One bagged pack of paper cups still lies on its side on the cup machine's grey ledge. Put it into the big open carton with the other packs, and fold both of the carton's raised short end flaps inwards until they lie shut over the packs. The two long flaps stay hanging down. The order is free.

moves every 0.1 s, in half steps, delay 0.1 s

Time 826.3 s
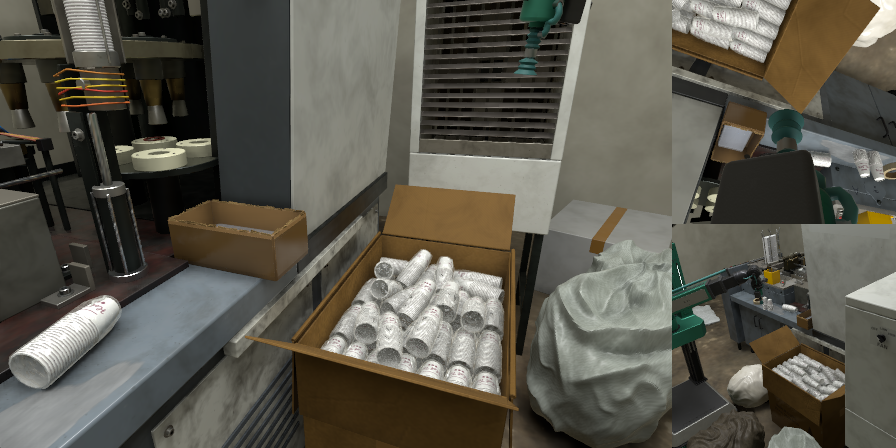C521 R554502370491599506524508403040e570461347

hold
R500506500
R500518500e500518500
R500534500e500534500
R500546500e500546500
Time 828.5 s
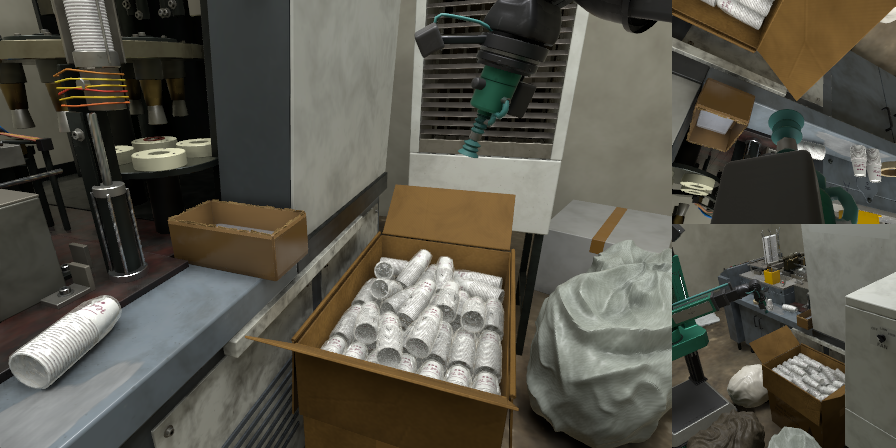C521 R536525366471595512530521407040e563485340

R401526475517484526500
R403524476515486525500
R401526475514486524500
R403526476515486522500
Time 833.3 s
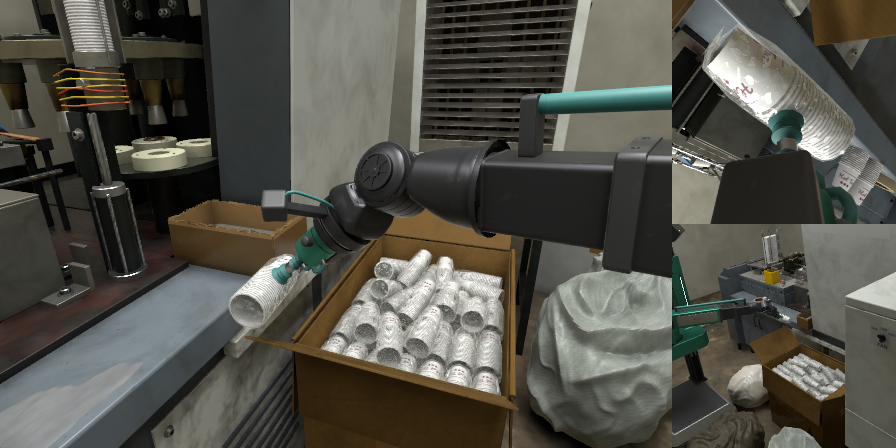C521 R483560361431569523541563434000e533524332

R573530573497506489500
R561534579495506488500
R551538587496504486500
R542544591495504485500
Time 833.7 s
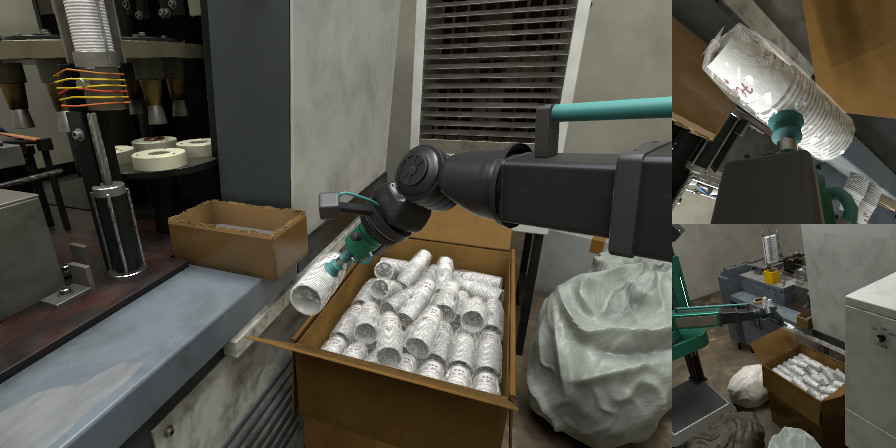C521 R498567378437574523542558430000e543528345

R533550586493504484500
R518566580494504483500
R504578569494502483500
R487588550495502485500
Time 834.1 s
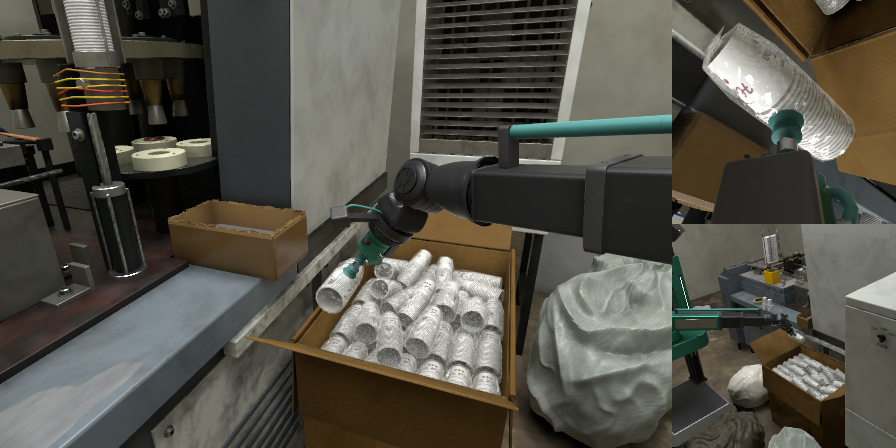C521 R504580396447582521547549427000e544535364

R475592534495504485500
R474572517495504488500
R481546510498502492500
R491524504
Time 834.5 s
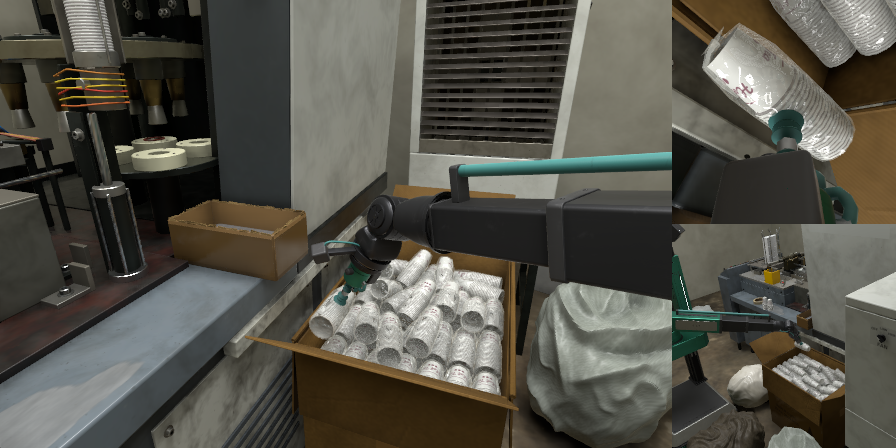C521 R499597403456588519550541424000e535548373

hold
hold
hold
R498516499
R499532497
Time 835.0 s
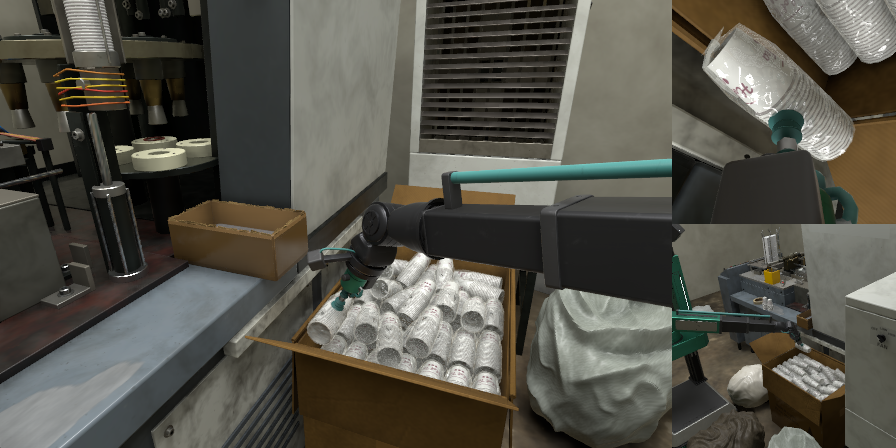C521 R499599403457588519550541424000e534551374

R498550496
R499560495
R503552495
R507538495
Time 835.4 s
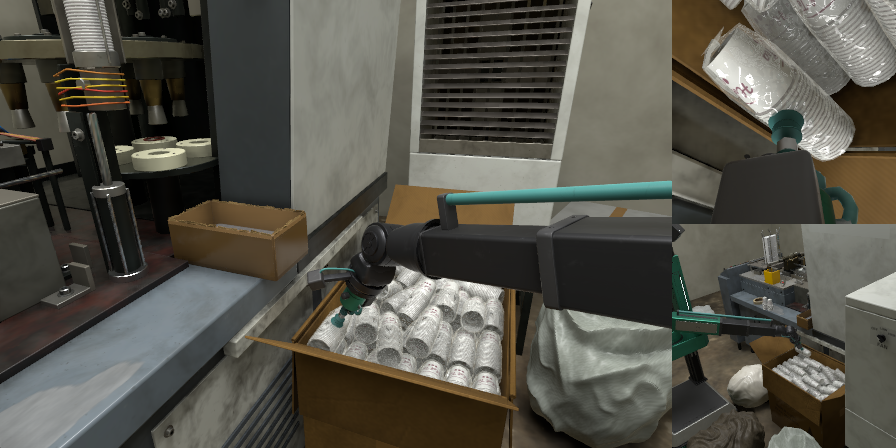C521 R498607402457588519550541424000e533559374

R507524495
R507516495
R506508497
hold
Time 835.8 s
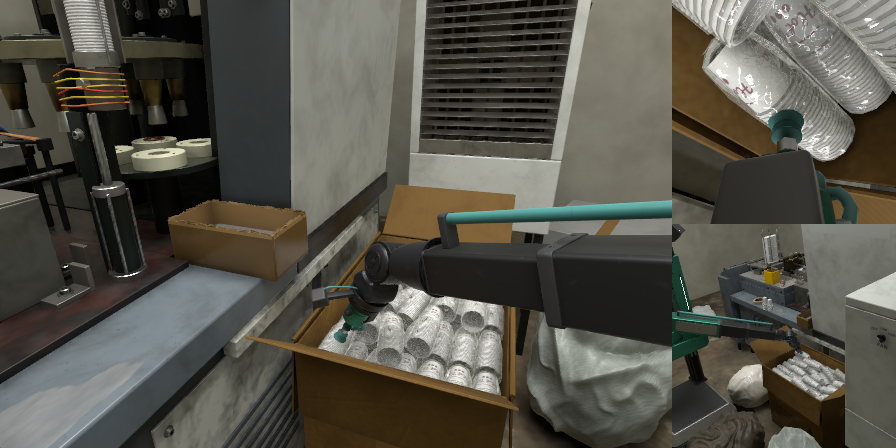C521 R500615401457588519550541424000e534565373

hold
hold
R500500500500500500530
hold
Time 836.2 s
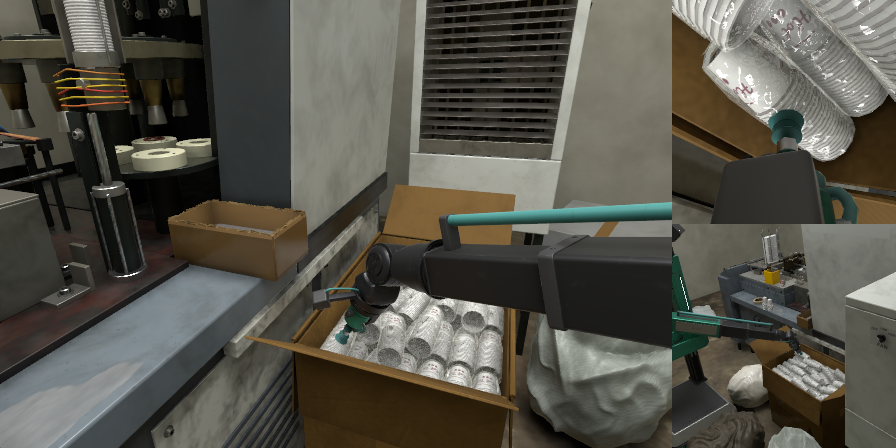C521 R500616401457588519550541424000e535565372

R500498500
R500494500
R503480499503498499500
R505460496508496498500
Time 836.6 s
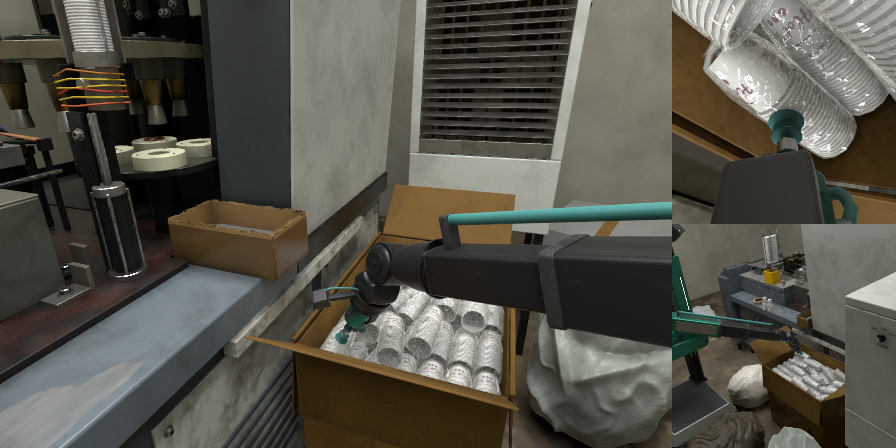C521 R500615401457588519550541424040e535565372

R508428491514494499500
R509404484520492498500
R510404462523490497500
R507416440523490497500
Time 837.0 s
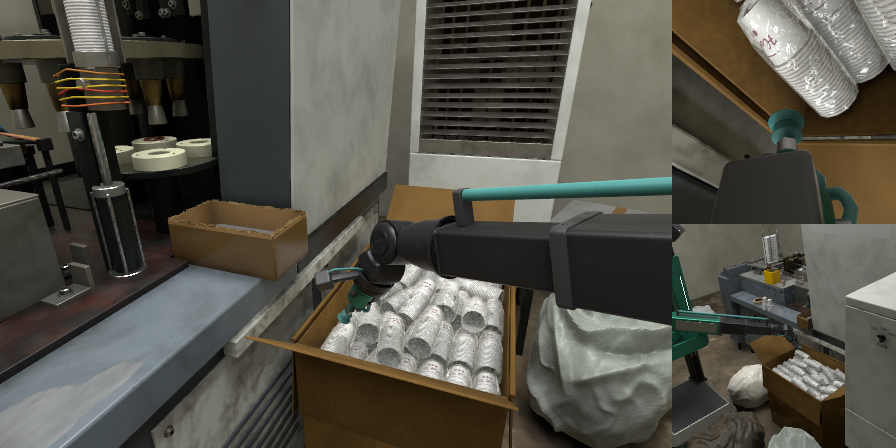C521 R502601399457587526554548430040e537552367

R506430418524492495500
R503446407521492496500
R503454400519492495500
R502456402519492495500
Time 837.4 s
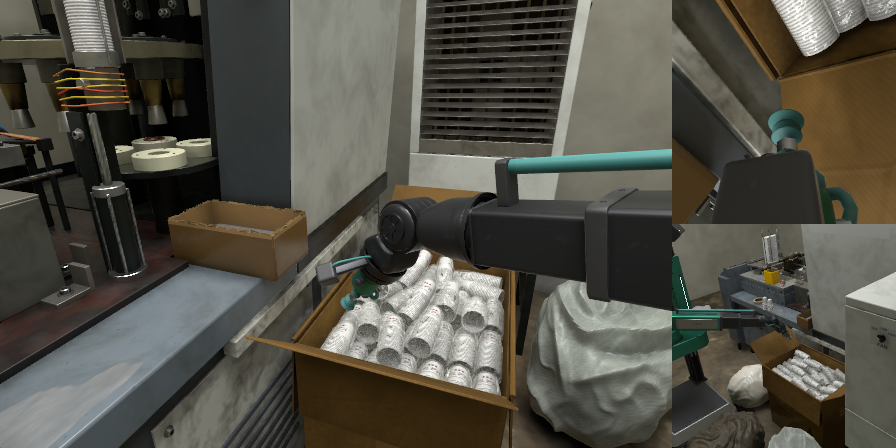C521 R503585382458583537560556443040e539540346

R501458399521492496500
R501462399519492495500
R500470396520492493500
R497482397520492493500
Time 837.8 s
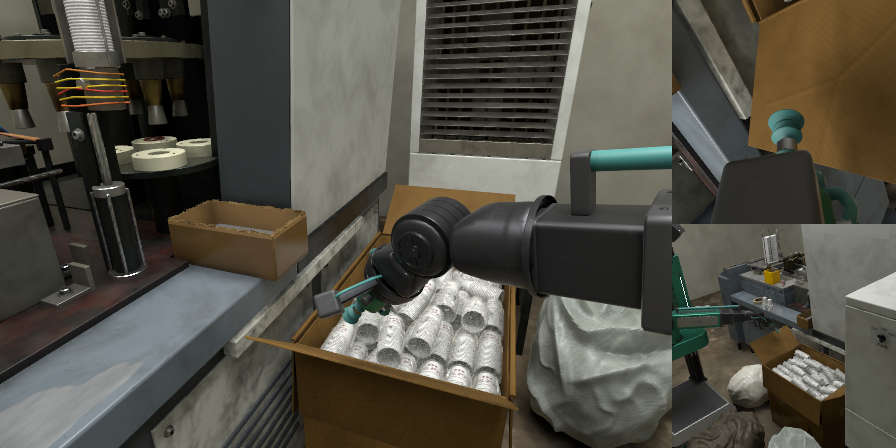C521 R503576360458578547565562456040e542534321

R495502398519492495500
R495522409517494494500
R498544443512496495500
R505556484505498499500
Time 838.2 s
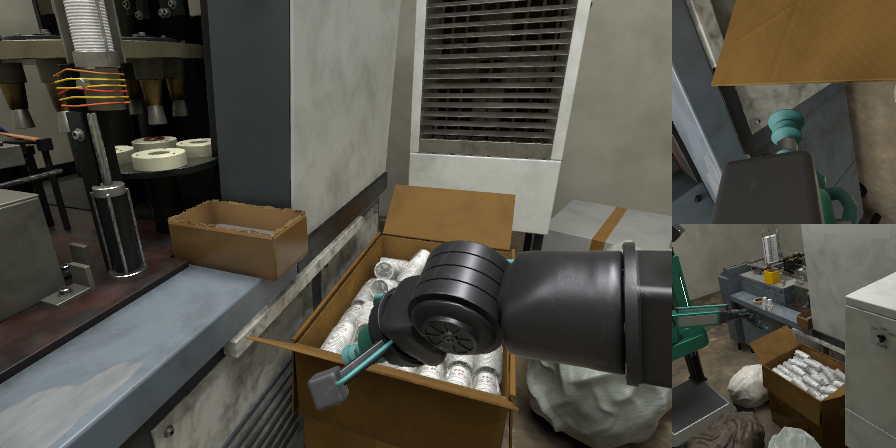C521 R502576338459572556571564469040e543535298

R513550521503498499500
R522530550
R530492568
R533458579
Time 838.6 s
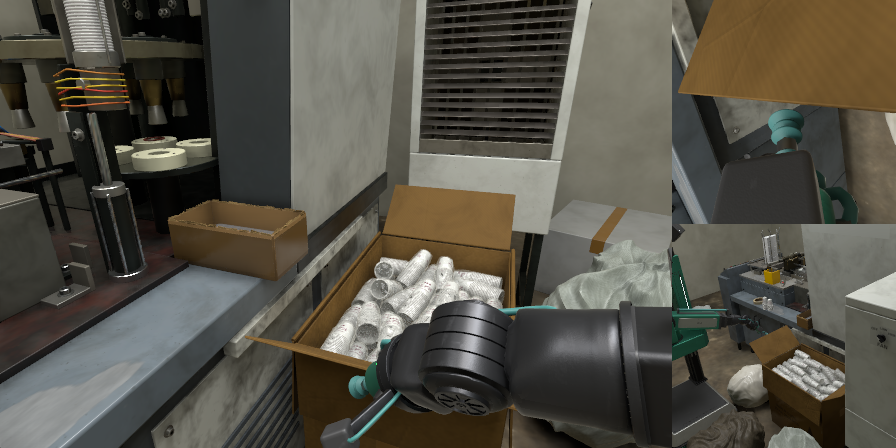C521 R505586341459571558572564472040e545544300

R536444586
R537446588
R541460593
R542478598
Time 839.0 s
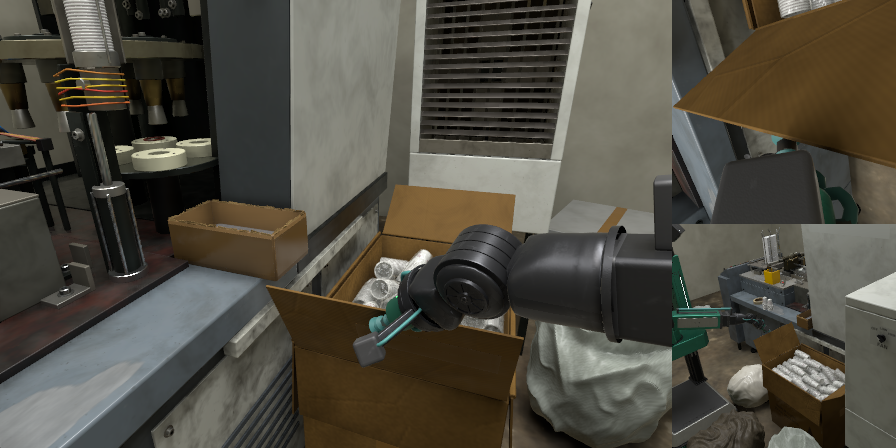C521 R513575359459571558572564472040e550536315

R541498600
R541516600
R541536593
R538550587
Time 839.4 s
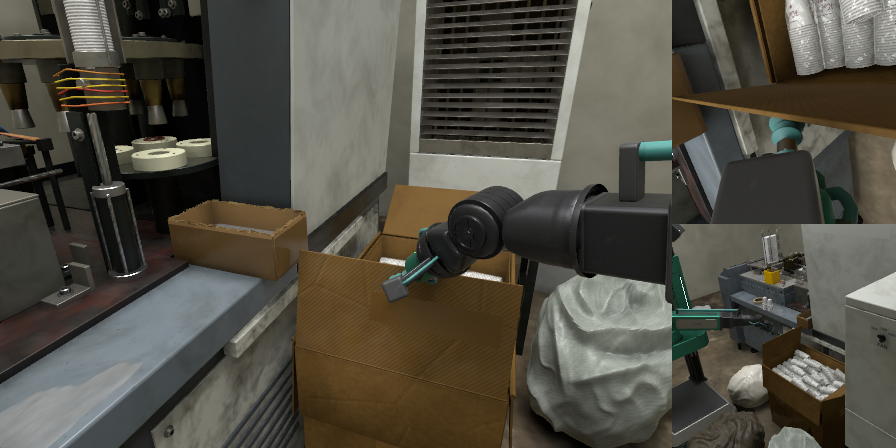C521 R521573378459571558572564472040e557535334

R534566580
R530580568
R523584552
R519586543
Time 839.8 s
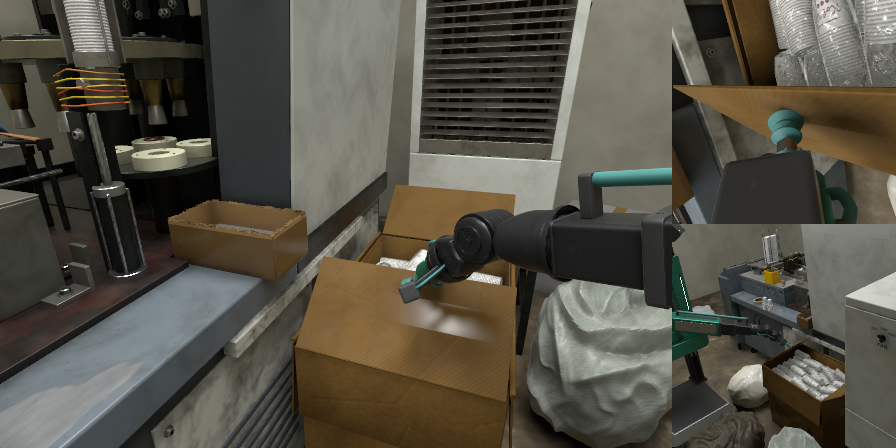C521 R529588398459571558572564472040e562547350

R512574530
R508558518
R505536507
R502522504
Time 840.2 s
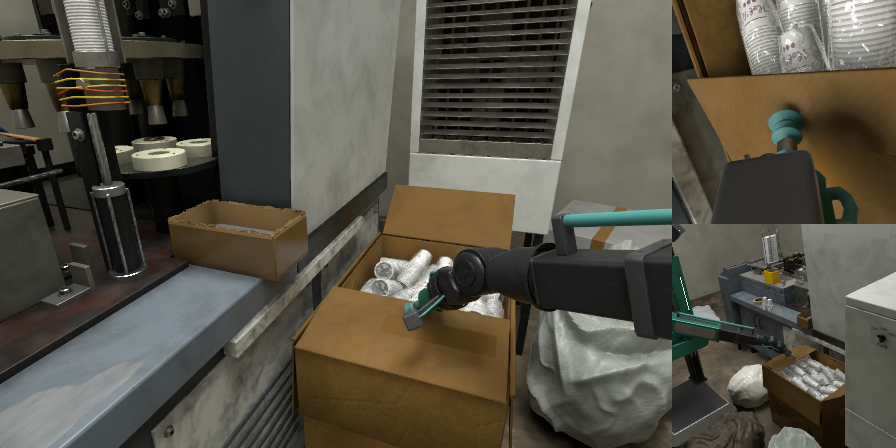C521 R532604405459571558572564472040e563561357

R500516500
R498514499
hold
R500504500
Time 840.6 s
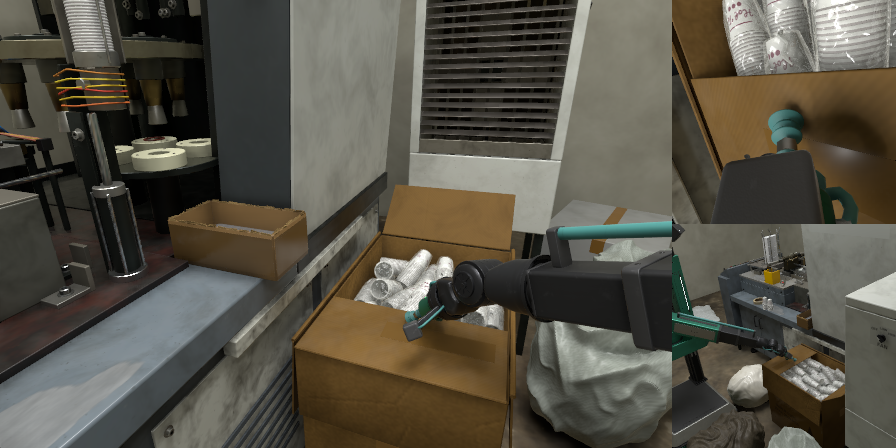C521 R532608406459571558572564472040e563565357

hold
hold
R508484507
R518464517501496498500
R537448535504494498500
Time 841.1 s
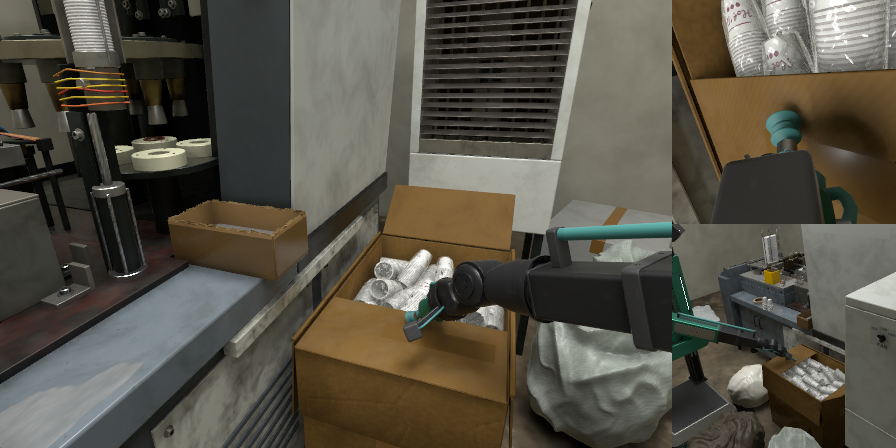C521 R533608406459571558572564472040e564564358

R555444553505492496500
R567460564505492496500
R573478573504492498500
R579490576504492498500
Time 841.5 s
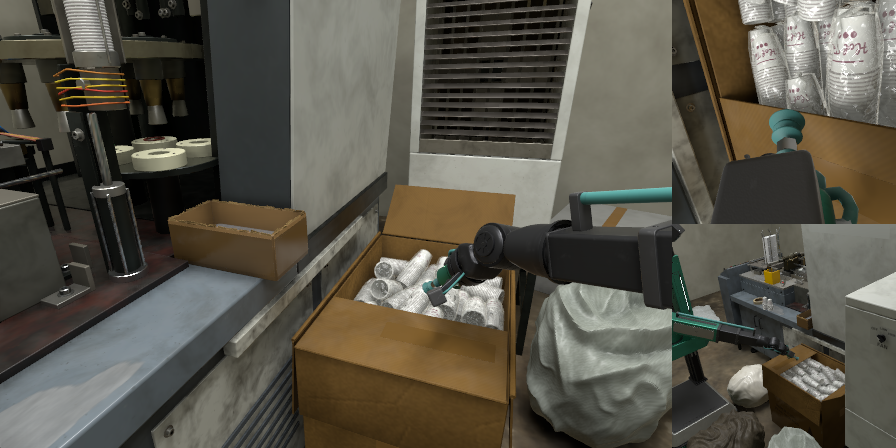C521 R544597416458570557575563478040e574556367

R579494576505492496500
R577494575505492496500
R576494572505492496500
R580494574505492496500
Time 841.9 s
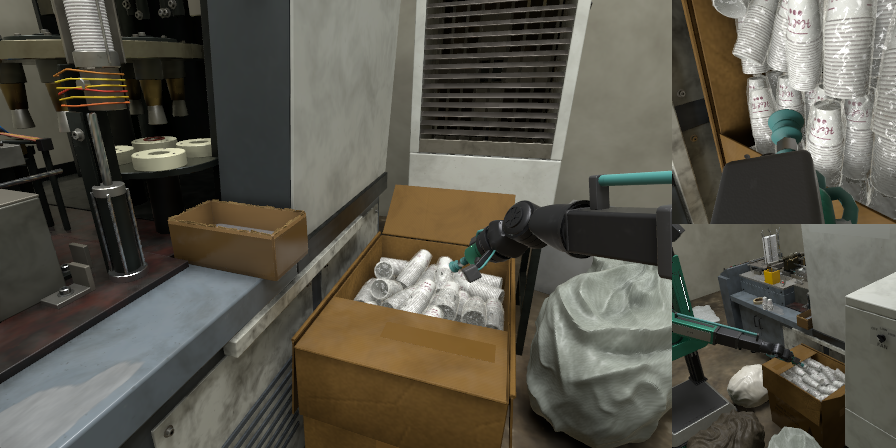C521 R561595433456570557577562485040e588555382

R577494575505494496500
R577494575504494498500
R577494575505492499500
R579494576505490499500
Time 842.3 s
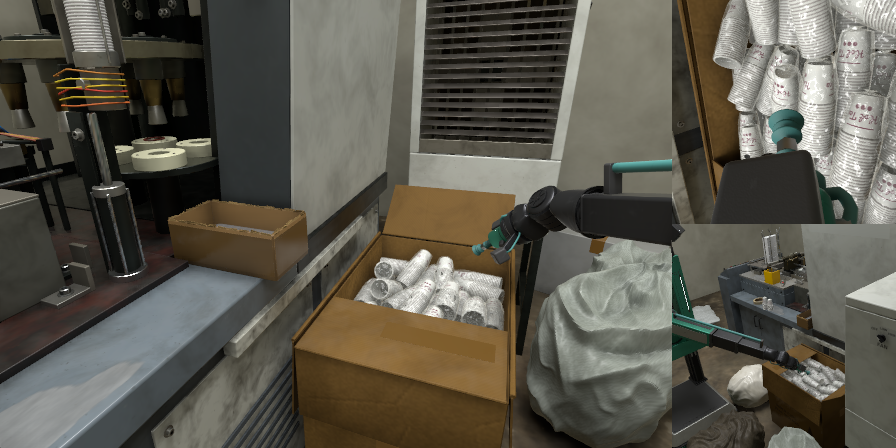C521 R576594447455569557579560490040e604554398

R577494575504490498500
R579494576505492499500
R578496573505492499500
R580494574504492500500
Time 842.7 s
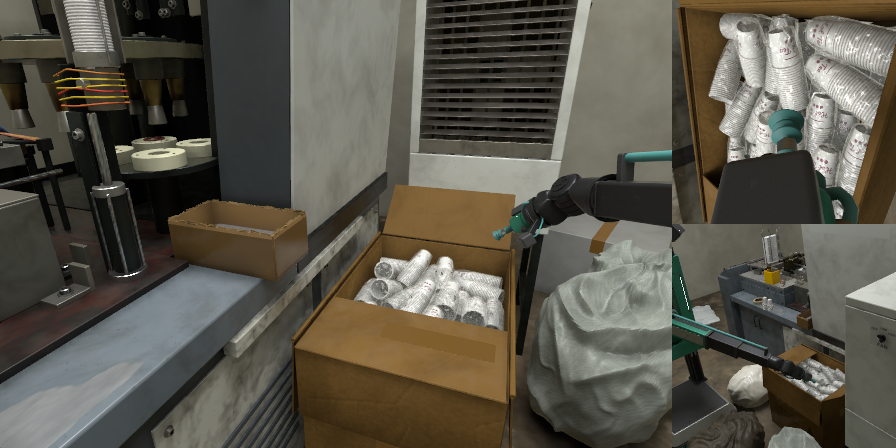C521 R593593464451568555581559498040e620554415

R577494575504490500500
R576496576505490499500
R573502577505492499500
R564520577
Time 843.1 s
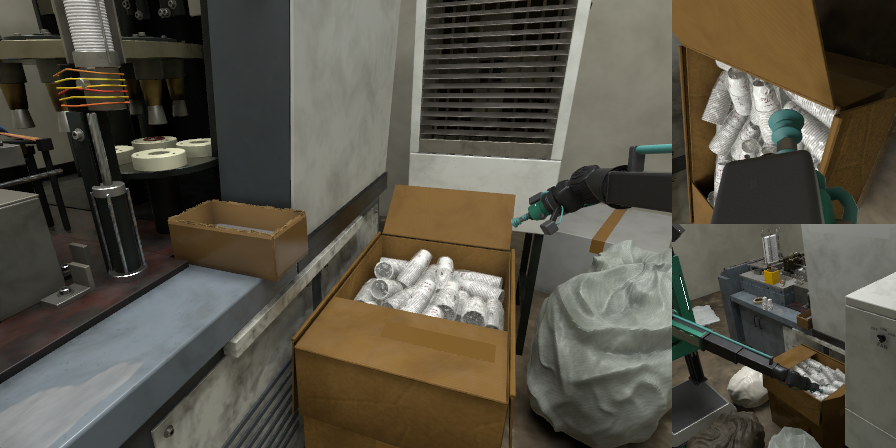C521 R612592482447565554581559507040e636555432

R552536578502496501500
R528540572
R499532557
R472514537
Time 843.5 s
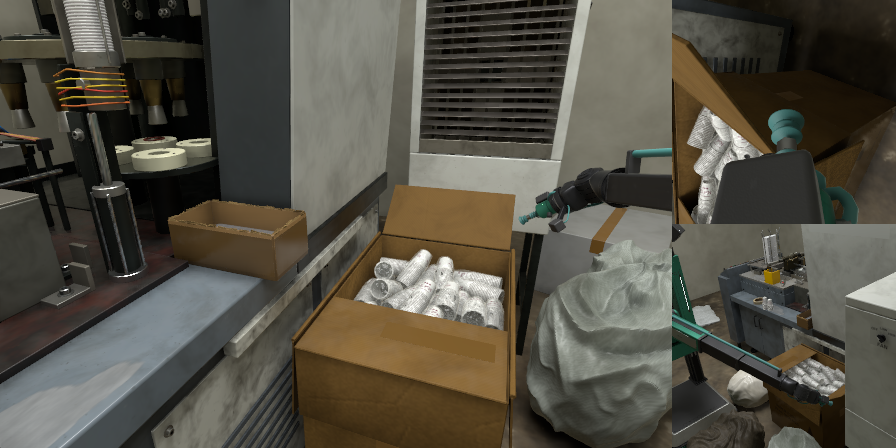C521 R623598499445564554580559511040e647561449

R455494518
R459466488
R470446460
R470438436
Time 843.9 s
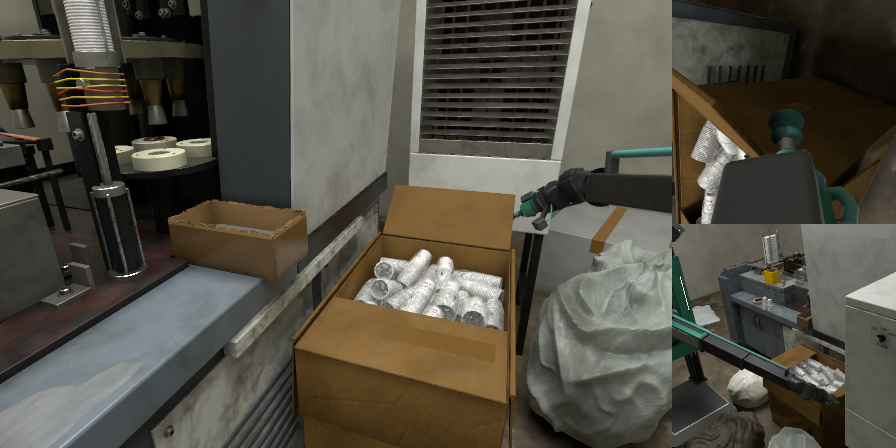C521 R616597503445564554580559511040e640560453

R465444422
R462458411
R460476405
R458498404
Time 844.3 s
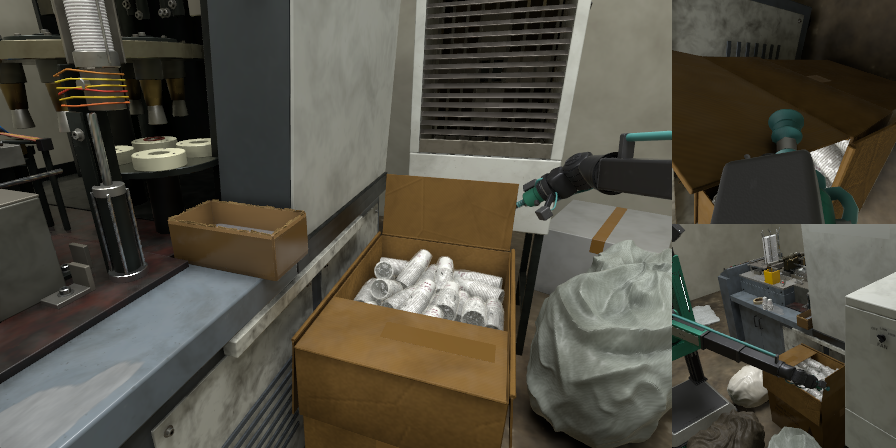C521 R608585486445564554580559511040e634550436

R456516405
R452536415
R449550429
R450564443
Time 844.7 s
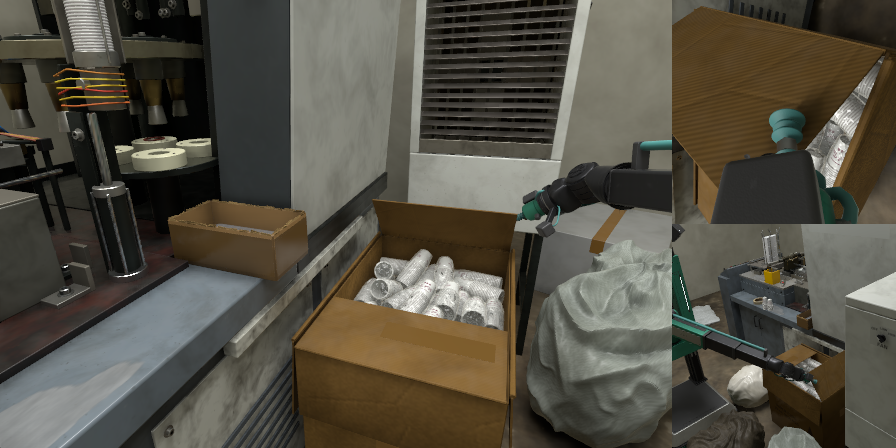C521 R599588466446564554580559511040e625552416

R458568457
R469562470
R485550482
R493536492
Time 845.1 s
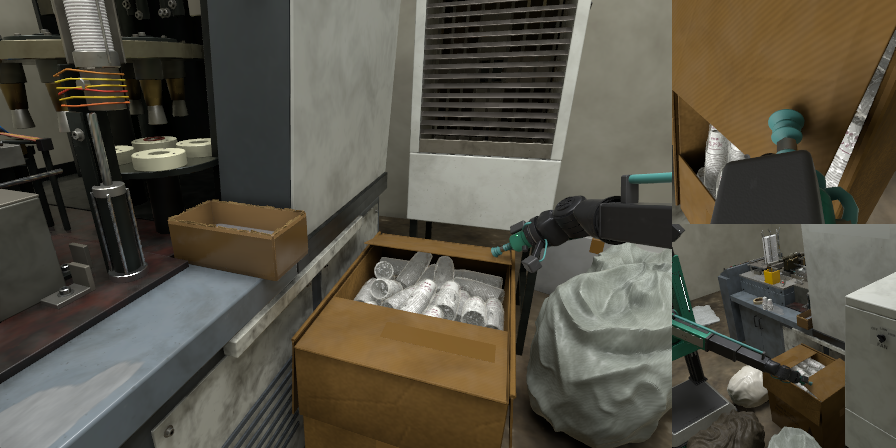C521 R589602456445564554580559511040e617563406

R497524498
R498516499
R500512500
hold
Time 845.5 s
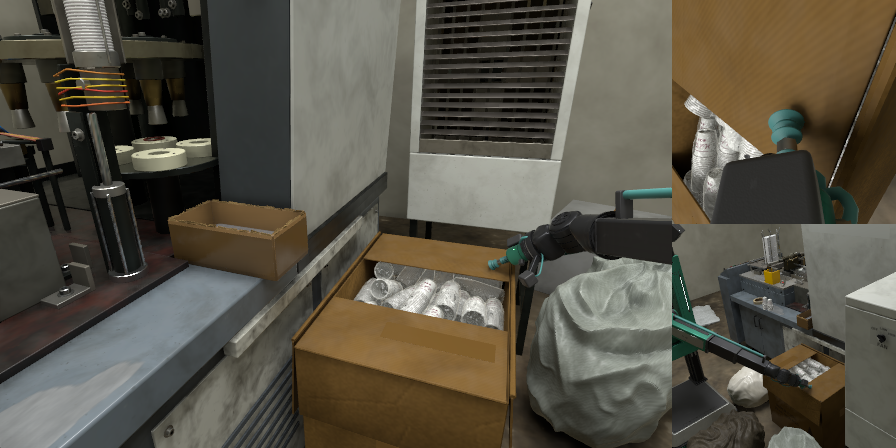C521 R588608455445564554580559511040e616569405

hold
R500502500
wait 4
R500490496
R503474488
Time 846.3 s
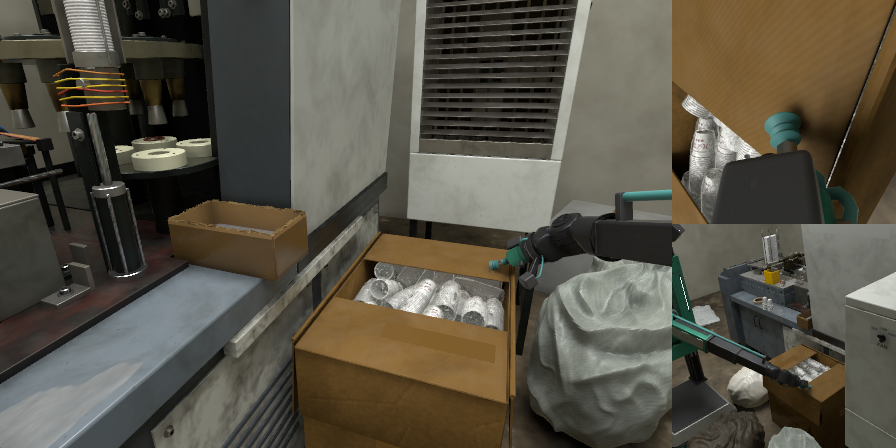C521 R589609455445564554580559511040e617569405

R504452477
R506434466
R506430462
R507434465
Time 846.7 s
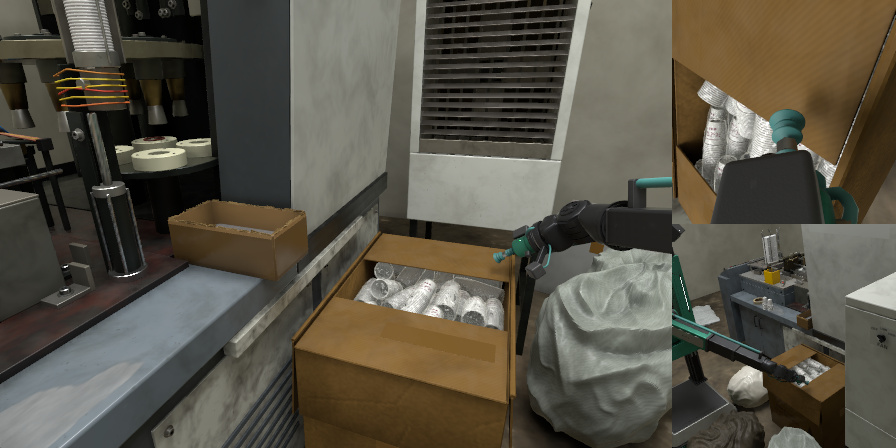C521 R589599450445564554580559511040e617561400

R506448473
R504466486
R501486494
hold
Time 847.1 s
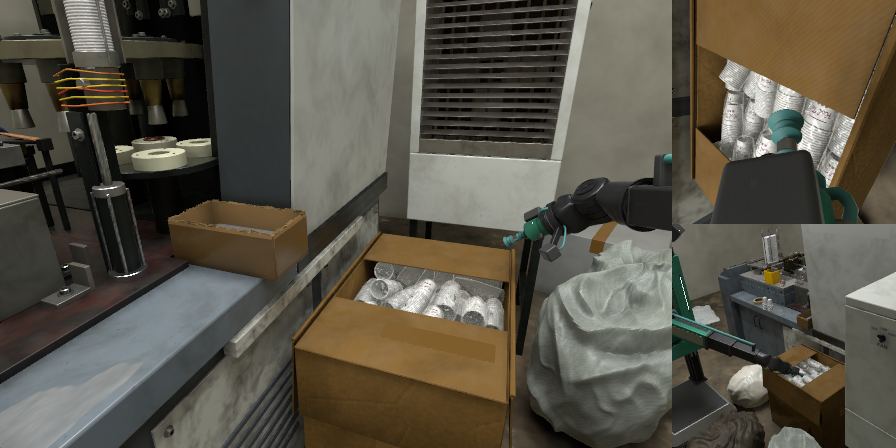C521 R591588444445564554580559511040e618551394

R500500500
hold
hold
hold
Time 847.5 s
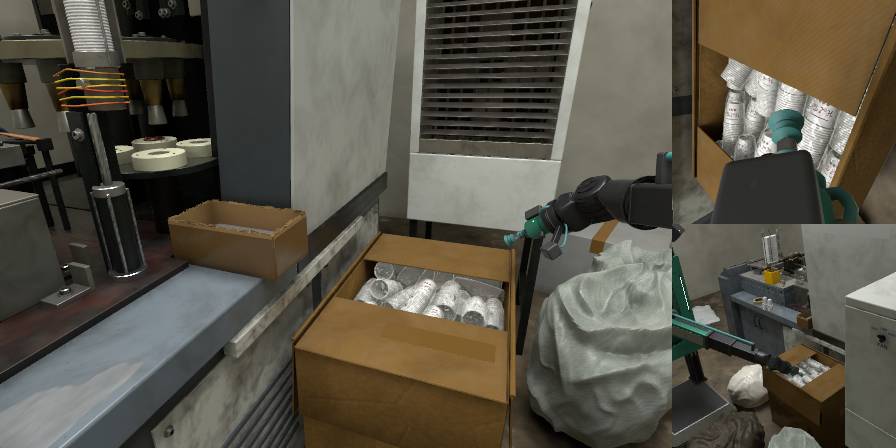C521 R591587444445564554580559511040e618550394

hold
hold
hold
hold
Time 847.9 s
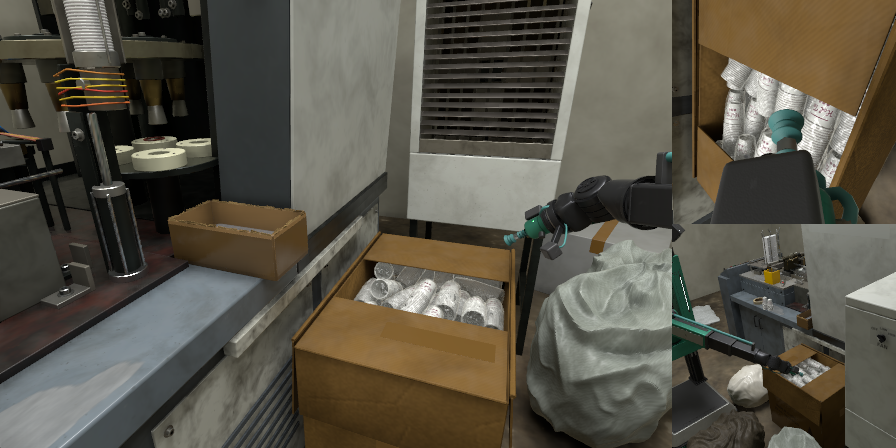C521 R591587444445564554580559511040e618550394

done
